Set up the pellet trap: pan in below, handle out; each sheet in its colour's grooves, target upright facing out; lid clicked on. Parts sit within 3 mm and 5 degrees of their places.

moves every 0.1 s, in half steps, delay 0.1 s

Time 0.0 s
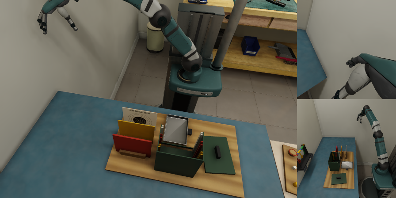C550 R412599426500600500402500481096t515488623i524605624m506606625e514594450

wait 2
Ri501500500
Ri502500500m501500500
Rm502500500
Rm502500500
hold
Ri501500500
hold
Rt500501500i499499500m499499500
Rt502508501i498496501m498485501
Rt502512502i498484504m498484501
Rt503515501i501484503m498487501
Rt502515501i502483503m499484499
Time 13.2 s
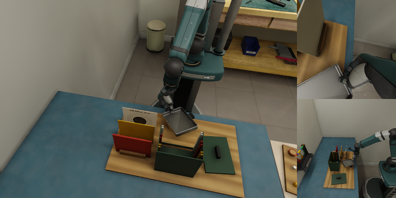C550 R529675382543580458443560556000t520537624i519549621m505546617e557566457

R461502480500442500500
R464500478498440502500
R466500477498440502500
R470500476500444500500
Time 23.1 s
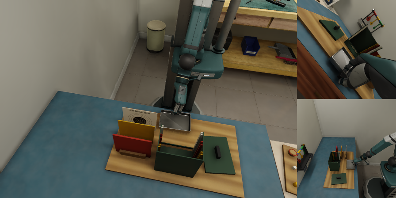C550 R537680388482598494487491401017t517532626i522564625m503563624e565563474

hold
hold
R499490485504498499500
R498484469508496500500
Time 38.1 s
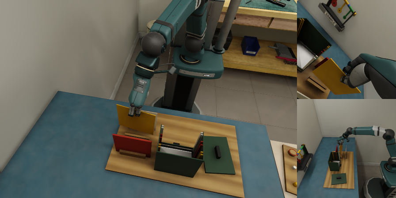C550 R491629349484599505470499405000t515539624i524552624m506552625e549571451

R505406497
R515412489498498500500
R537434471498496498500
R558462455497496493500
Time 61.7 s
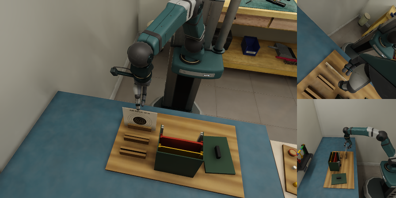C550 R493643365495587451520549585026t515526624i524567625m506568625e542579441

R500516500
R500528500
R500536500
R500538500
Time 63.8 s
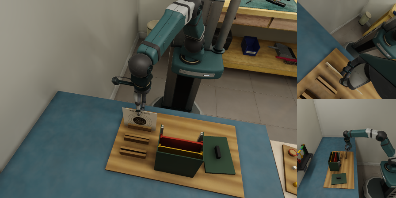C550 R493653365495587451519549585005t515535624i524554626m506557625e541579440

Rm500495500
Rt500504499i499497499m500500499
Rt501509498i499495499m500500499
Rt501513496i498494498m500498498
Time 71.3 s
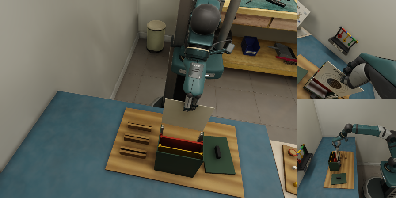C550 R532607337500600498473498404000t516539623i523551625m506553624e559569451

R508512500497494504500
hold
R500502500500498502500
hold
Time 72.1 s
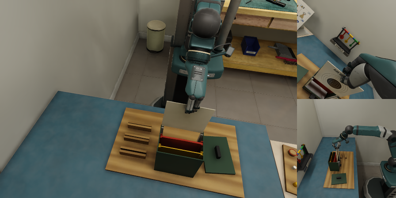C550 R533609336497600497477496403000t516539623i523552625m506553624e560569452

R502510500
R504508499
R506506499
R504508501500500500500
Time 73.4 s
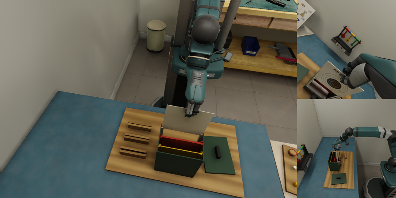C550 R534615337497600497477496403000t516539623i523552625m506553624e560568453

R496558501
R498562502
R498564500
R498564500
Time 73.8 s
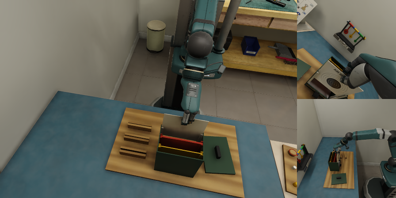C550 R533627337497600496477496403000t516539623i523552625m506553624e560568453

R500562500
R500554500
R500546500
R500534500
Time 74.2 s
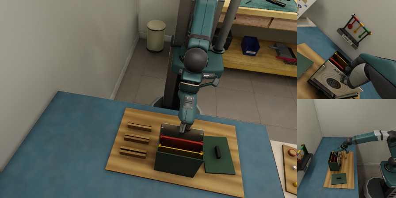C550 R533640337497600496477496403000t516539623i523551625m506553624e560569451

R500524500
hold
hold
R500500502
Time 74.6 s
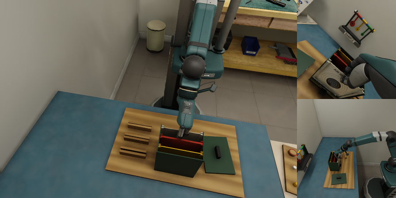C550 R533646336497600496477496403000t516539624i523551625m506552624e559570450

hold
Rt501505499i499497499m500498499
Rt500502500i500499500m500499500
R500500502t500499500i500501500m500501500
R501500504t500497500i500504500m500503500
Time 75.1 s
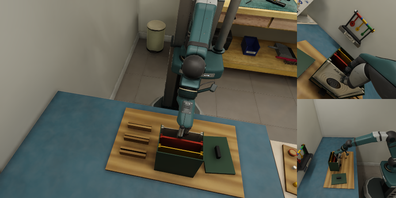C550 R533646337497600496477496403000t516538624i523552626m506553624e559570450

R501498504t500496500i500506501m500504500
Rt500497500i500503500
Rt500500499
Rt500501500i500503499m500502500
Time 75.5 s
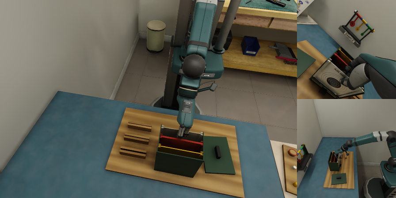C550 R533645337497600496477496403007t515535624i523557626m506557624e560570450

Rt500499500m500502500
R500496500t500494501i500508500m500507501
R500478502t500482501i500518500m500518501
R504460503500498502500t500481500i500517500m500518500
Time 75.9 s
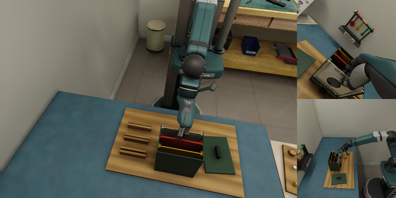C550 R533645337497600496477496403011t515534624i523560625m506560625e560570450

R522448502503486507500i500513500m500514500
R541444498505474513500t500493500i500506500
R554456495505466517500
R560472494504462521500
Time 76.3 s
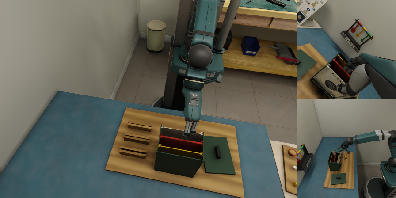C550 R537635338492600498487496401047t515516624i524578625m506578625e561568453

R562492494506460522500
R564508495506460522500
R564528495504460521500
R564542495502460521500
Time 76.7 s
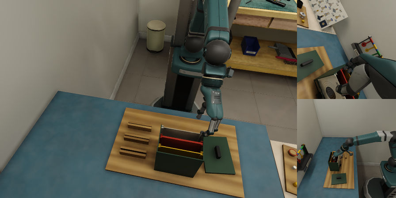C550 R549632336477597496517501402049t515514625i524579625m506579625e564568453

R564556495502458521500
R564570495502460521500
R562582496502462521500
R558588497502464519500
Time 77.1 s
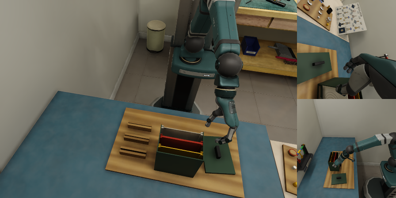C550 R562644335463592489546508411049t515514625i524579625m506579625e568569450

R551588498501468516500
R546582497499472514500
R535566499500478510500
R525546499501486506500
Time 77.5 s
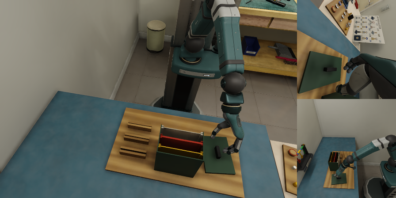C550 R572662334455587479565516425049t515514625i524579625m506579625e571572443

R512522500
R506506501500498500500
hold
hold
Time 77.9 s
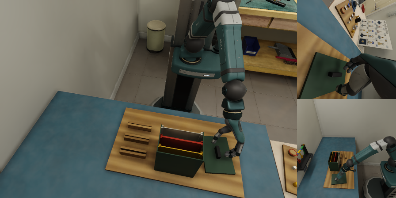C550 R576668334454586477569518430049t515514625i524579625m506579625e572574441

R500518500
R500536500
R500540498
R500532500
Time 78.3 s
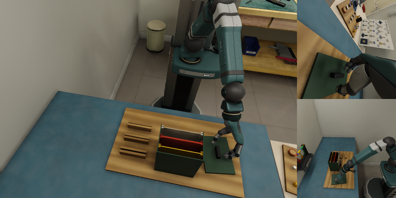C550 R576672334454586477569518430049t515514625i524579625m506579625e572575439

R500518500
R500504500
Ri501501500
hold
Rt500506500i501496500m500495500
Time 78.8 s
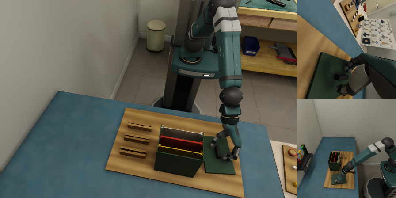C550 R576676333454586476569518430049t515514625i523578625m506579625e572576437

hold
Ri500496500m500495500
Rt500505500i500496500m500495500
Rt500504500i500496500m500495500
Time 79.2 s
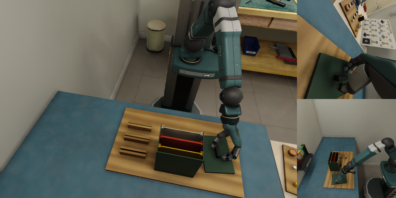C550 R576677333454586476569518430039t515520625i524574625m506574625e572576437

Rt500504500i500496500m500495500
Rt499500500i500496500m500495500
Rt500499500i500496500m500495500
Ri500496500m501500500
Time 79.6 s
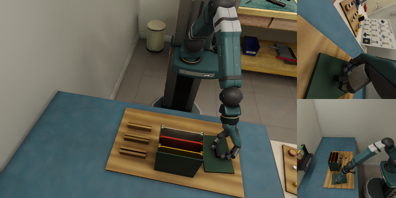C550 R576677334454586477569518430031t515522625i524570625m506568625e572576437

Ri500496500m500501500
Ri500496500
Ri500496500
Ri500496500
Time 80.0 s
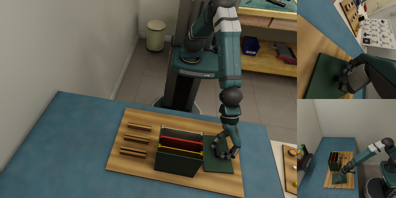C550 R576677334454586477569518430030t515521625i524565625m506568626e572576437

Ri500495500
Ri500495500
Ri500495500
Ri500495500
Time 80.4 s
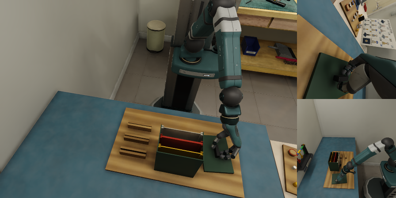C550 R576677333454586477569518430027t515521625i524559625m506568626e572576437

Ri500495500
Ri500495500
Rt500503500i500497500m500499500
Rt500510498i499497498m500496498
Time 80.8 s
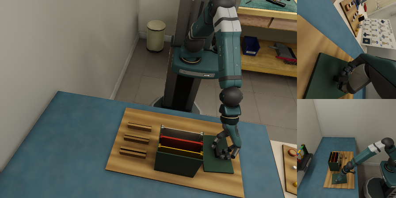C550 R576677333454586477569518430025t515521625i524554626m506568626e572576437

Rt501516496i499495497m500493497
Rm500494498
Rt502513497i498493497m500494498
Rt502511498i498492497m500495499
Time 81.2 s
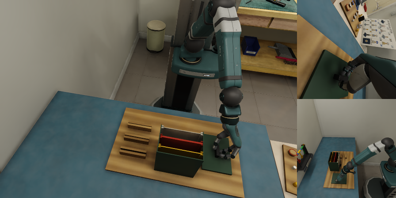C550 R576677333454586477569518430016t515528623i524554625m506564624e572576437

Rt501510498m500496499
hold
Rt501511497i498491497
hold
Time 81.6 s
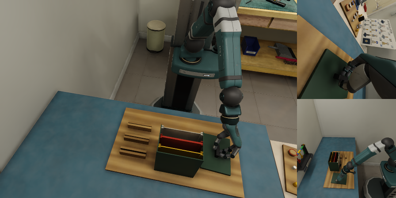C550 R576677333454586477569518430015t515528624i524553625m507562624e572576437

hold
R496500499
hold
hold
hold
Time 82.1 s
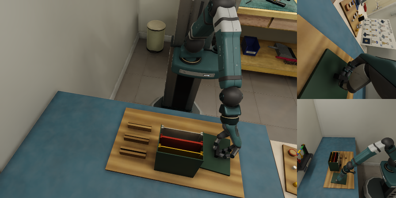C550 R576677333454586477569518430014t515528624i524553625m507561624e572576437

hold
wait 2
R500496502499508494500
R501494504498516487500t502512498i497491497
R503494505498524481500
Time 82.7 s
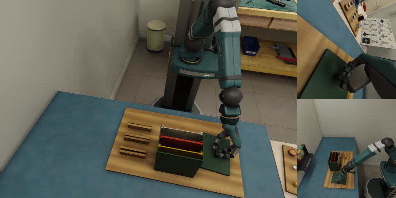C550 R576677334455586477568516428014t515528624i524553625m507561624e572576437

R505494503496528477500i497490496m499497500
R508496500495532475500t502512497i497488496
R506496499493532472500
R504496501491530474500
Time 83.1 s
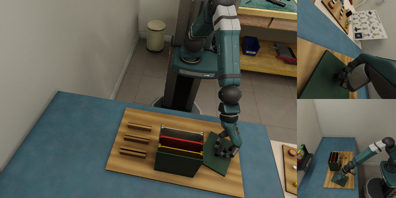C550 R578676334466593483553504415012t515530624i524553626m506561624e572575439

R504496503491530474500t501513497i497487495m500497499
R502496502491530474500t502515496m500496499
R500498502489528471500t502516495i497486494m500495498
R498498502487528473500t503517495m500494498
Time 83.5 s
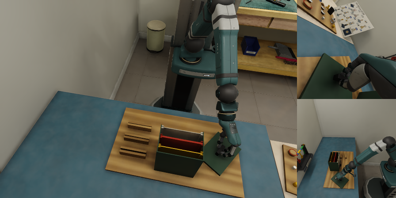C550 R579676335482597483532489406011t514530624i523552626m506560624e571574440

R496498501487528471500
R492500500494528470500t504517495
R490500500502528472500
R490500498509528473500
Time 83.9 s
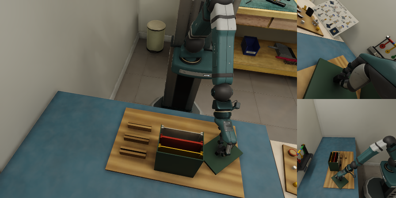C550 R579675334499597477508478403011t513530624i524551626m506561625e571574441

R488500498515528475500t507517495
R486500497515528475500
R484500499513530474500
R484500499513532474500
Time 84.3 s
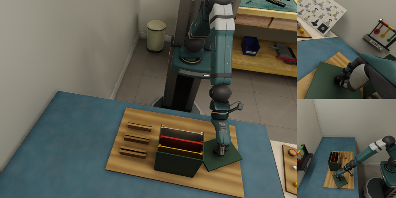C550 R577676334514598485483487402010t513530624i524551626m506560625e569574441

R484498499511530476500
R486500499508524481500
R488500500505518487500
R494498501500502498500
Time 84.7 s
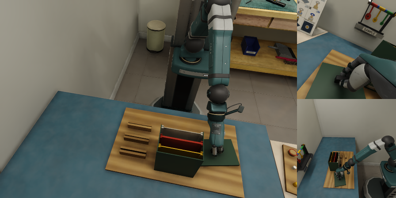C550 R574676334528595488461500408010t513530624i524551626m506559624e568575440

R500498500496488509500t508518495
R502498500495484513500
R502498500496486511500
Rt506518494i496486493m500498498
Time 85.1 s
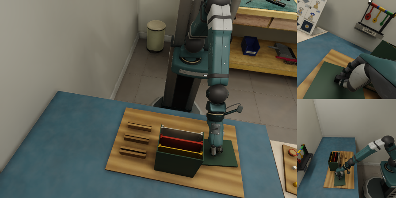C550 R574676334525596488465498406010t515530624i524552626m506558624e568575440

hold
hold
hold
hold
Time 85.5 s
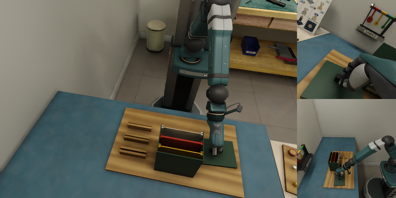C550 R574676334523597488468496405010t515531624i522553626m506558623e568574440

Rt504517495i498484493m500499500
R502498500
hold
R502498500
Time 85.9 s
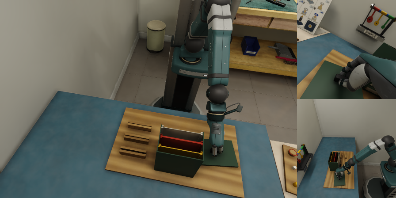C550 R574676334523597488468496405010t516530624i527551625m506559624e568574440

hold
hold
R502500500t502509498i495493498m500498500
Rt501500500i500501500m500499500
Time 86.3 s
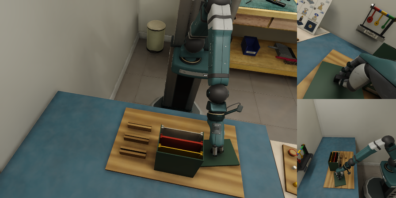C550 R574676334523597488468496405010t515530624i528550625m507559624e568574440

Rt500498500i501503500m500502500
Rt500496500i502504500m500504500
Rt501491500i502515500m500511500
Rt500493500i499516500
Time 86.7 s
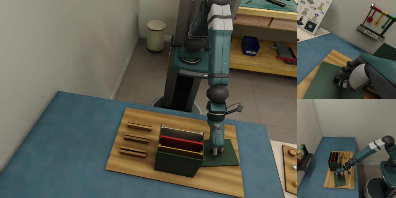C550 R574676334523596488468496405015t515527625i529553625m507562624e568574440

Rt500499500i497513500m500504501
Rm500500501
Ri497502500
Ri497500500
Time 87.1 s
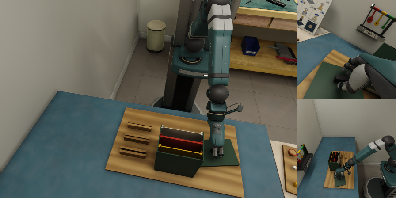C550 R574676334523596488468496405031t515523625i527569626m507569625e568574440

hold
hold
R502502502494490509500
R503502505491482516500
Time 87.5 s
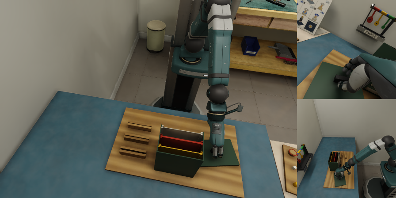C550 R574676334523596488468496405030t515524625i524569626m507569625e568574440

R503502505488478520500
R504504503487478522500
R505506503487478522500
R505504505487478522500
